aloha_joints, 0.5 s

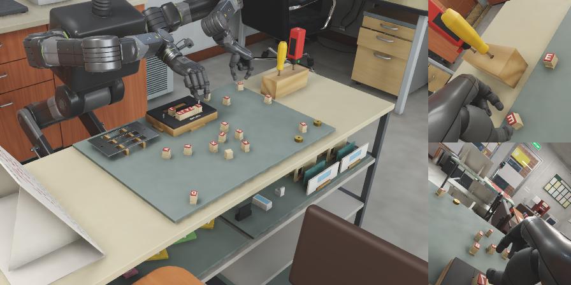R joints 120 1 -97 116 41 -105 112, 489 89 105, 47 0 -88, 88 0 47, 15, tips 15 25 125, 15 68 125, 7 44 74, -10 40 66, -22 39 59. L joints 147 74 -124 137 70 -105 117, 407 368 63, 0 0 -100, -49 -87 0, 14, tips 15 -26 125, 15 -68 125, 6 -43 74, -10 -40 66, -21 -39 59. Torso joints 125. Base. Camera 1498 -897 793, -59 62 -52, 70 71 4
[2.570, 1.284, -2.157, 2.394, 1.223, -1.841, 2.042, 0.15, 0.015, -0.026, 0.125, 0.015, -0.068, 0.125, 0.006, -0.043, 0.074, -0.010, -0.040, 0.066, -0.021, -0.039, 0.059, 2.098, 0.013, -1.690, 2.022, 0.719, -1.832, 1.948, 0.16, 0.015, 0.025, 0.125, 0.015, 0.068, 0.125, 0.007, 0.044, 0.074, -0.010, 0.040, 0.066, -0.022, 0.039, 0.059, 0.125, 0.000, 0.000, 0.000]

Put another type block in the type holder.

[2.516, 1.280, -2.186, 2.401, 1.162, -1.795, 2.063, 0.00, 0.015, -0.035, 0.124, 0.016, -0.059, 0.125, 0.006, -0.044, 0.075, -0.010, -0.040, 0.066, -0.022, -0.039, 0.059, 2.089, 0.447, -1.692, 2.137, 0.796, -1.390, 1.605, 0.16, 0.015, 0.025, 0.125, 0.015, 0.068, 0.125, 0.006, 0.044, 0.073, -0.010, 0.040, 0.066, -0.021, 0.040, 0.059, 0.125, 0.000, 0.000, 0.000]
